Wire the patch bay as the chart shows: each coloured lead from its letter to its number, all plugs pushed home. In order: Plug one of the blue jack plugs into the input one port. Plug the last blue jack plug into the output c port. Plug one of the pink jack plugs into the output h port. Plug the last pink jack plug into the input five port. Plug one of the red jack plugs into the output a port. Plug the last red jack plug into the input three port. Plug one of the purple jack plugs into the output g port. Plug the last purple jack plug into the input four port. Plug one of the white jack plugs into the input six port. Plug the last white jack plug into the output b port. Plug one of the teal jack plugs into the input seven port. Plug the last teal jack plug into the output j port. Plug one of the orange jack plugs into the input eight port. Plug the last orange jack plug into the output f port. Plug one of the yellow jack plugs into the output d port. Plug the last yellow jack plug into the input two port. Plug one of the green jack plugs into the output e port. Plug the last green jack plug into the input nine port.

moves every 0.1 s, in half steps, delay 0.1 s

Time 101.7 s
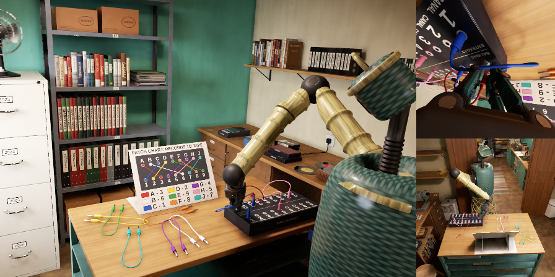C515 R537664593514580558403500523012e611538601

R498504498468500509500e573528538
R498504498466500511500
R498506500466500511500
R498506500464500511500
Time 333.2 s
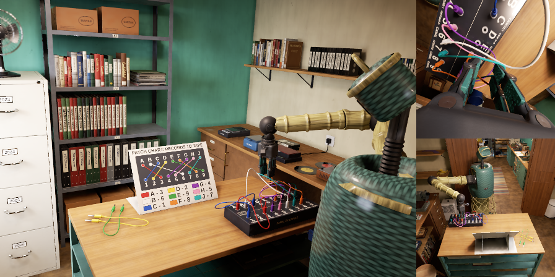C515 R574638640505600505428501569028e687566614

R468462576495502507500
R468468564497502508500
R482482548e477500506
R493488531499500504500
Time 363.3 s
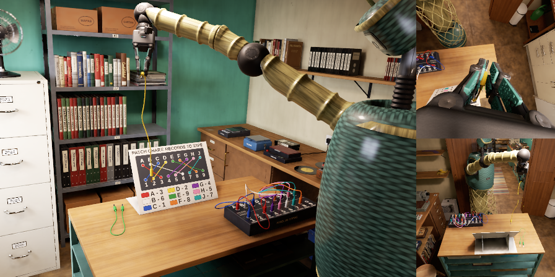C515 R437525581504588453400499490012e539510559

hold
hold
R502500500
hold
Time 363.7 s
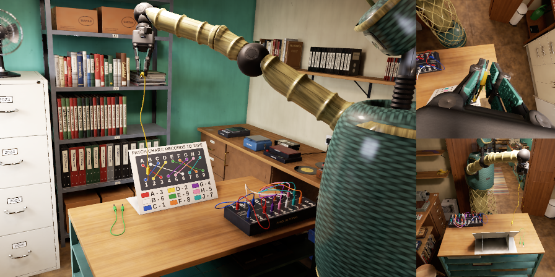C515 R437525581504588453400499490012e539509559

hold
hold
hold
hold
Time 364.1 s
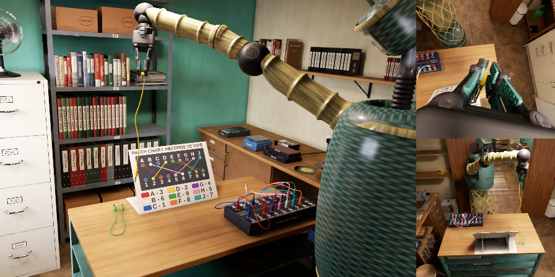C515 R437525581504588453400499490012e539509559

hold
hold
hold
hold
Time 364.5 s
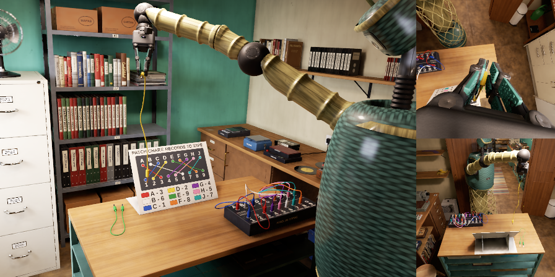C515 R437525581504588453400499490012e539509559

hold
hold
hold
hold
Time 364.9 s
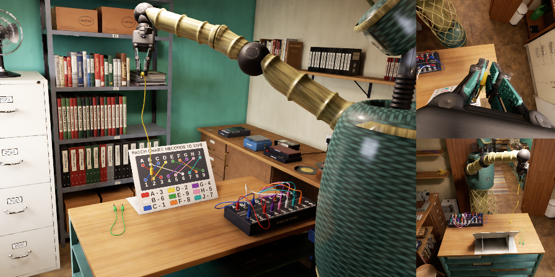C515 R437525581504588453400499490012e539509559

hold
hold
hold
hold
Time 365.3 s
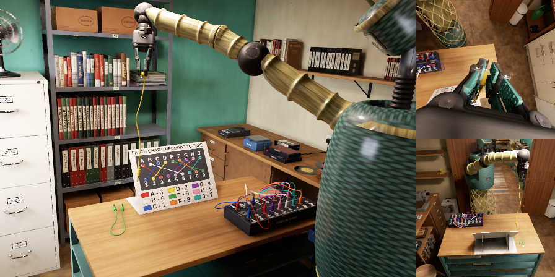C515 R437525581504588453400499490012e539509559

hold
hold
hold
hold
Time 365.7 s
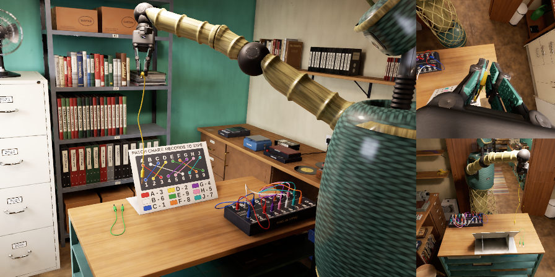C515 R437525581504588453400499490012e539509559

hold
hold
hold
hold
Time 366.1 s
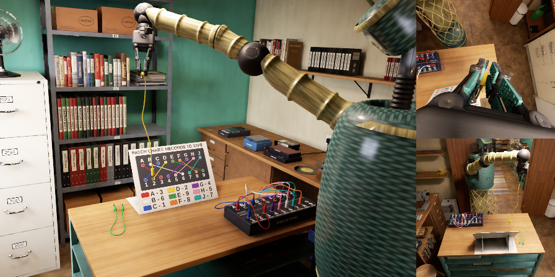C515 R437525581504588453400499490012e539509559

hold
hold
hold
hold
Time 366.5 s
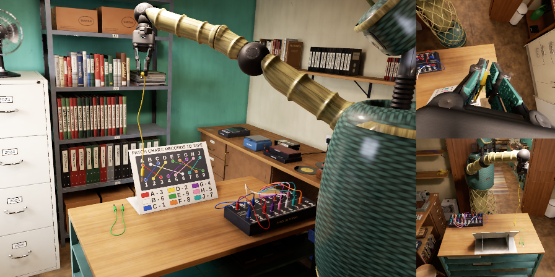C515 R437525581504588453400499490012e539509559

hold
hold
hold
hold
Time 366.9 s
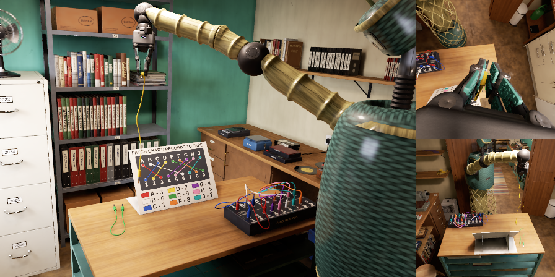C515 R437525581504588453400499490012e539509559

hold
hold
hold
hold
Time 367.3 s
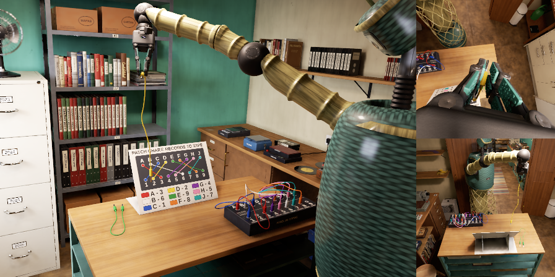C515 R437525581504588453400499490012e539509559

hold
hold
hold
hold
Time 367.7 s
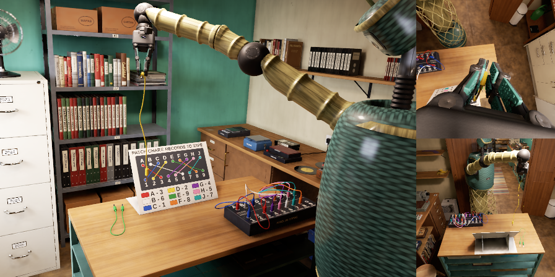C515 R437525581504588453400499490012e539509559

hold
hold
hold
hold
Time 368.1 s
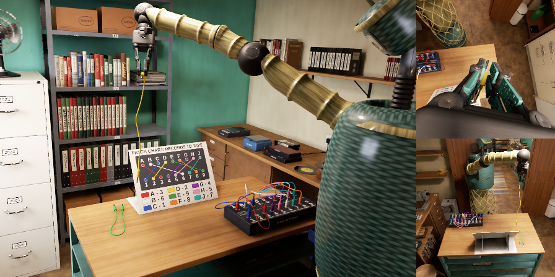C515 R437525581504588453400499490012e539509559

hold
hold
hold
hold
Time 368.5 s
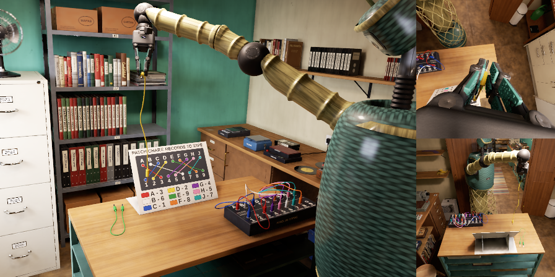C515 R437525581504588453400499490012e539509559

hold
hold
hold
hold
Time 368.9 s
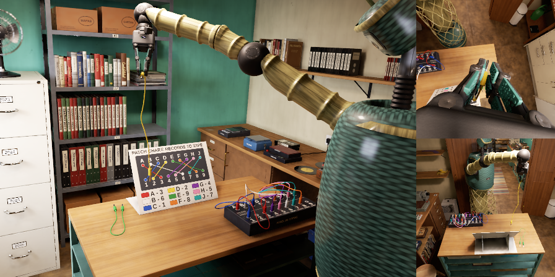C515 R437525581504588453400499490012e539509559

hold
hold
hold
hold
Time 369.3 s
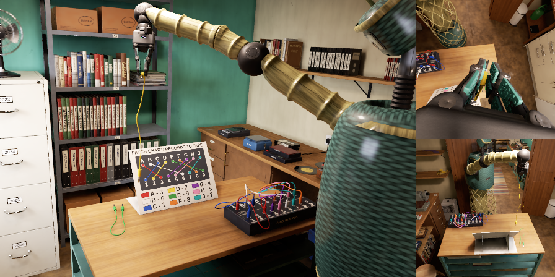C515 R437525581504588453400499490012e539509559

hold
hold
hold
hold
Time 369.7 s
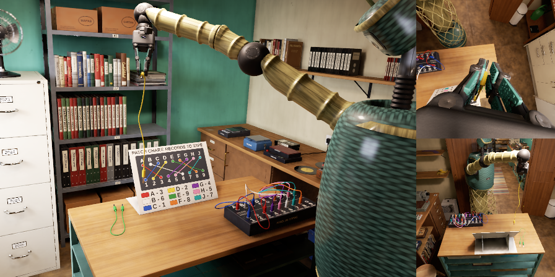C515 R437525581504588453400499490012e539509559

hold
hold
hold
hold
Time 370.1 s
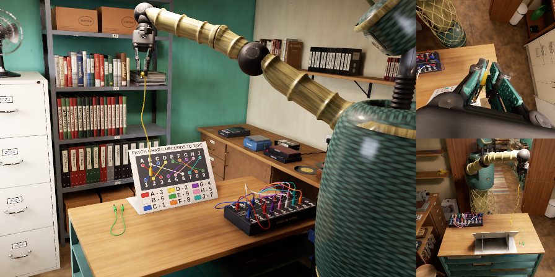C515 R437525581504588453400499490012e539509559

hold
hold
hold
hold
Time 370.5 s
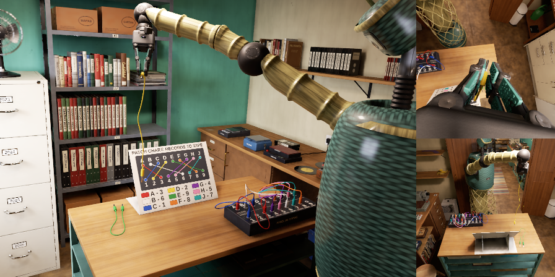C515 R437525581504588453400499490012e539509559

hold
hold
hold
hold
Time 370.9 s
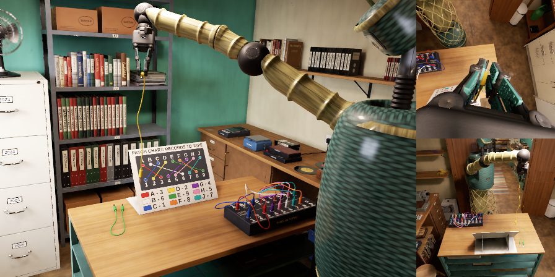C515 R437525581504588453400499490012e539509559

hold
hold
hold
hold
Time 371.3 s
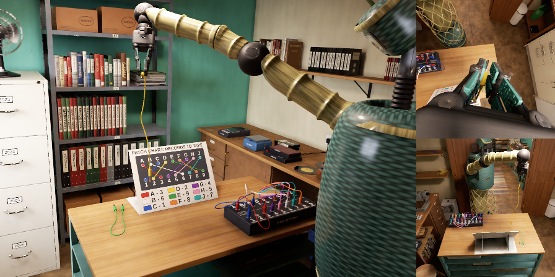C515 R437525581504588453400499490012e539509559

hold
hold
hold
hold
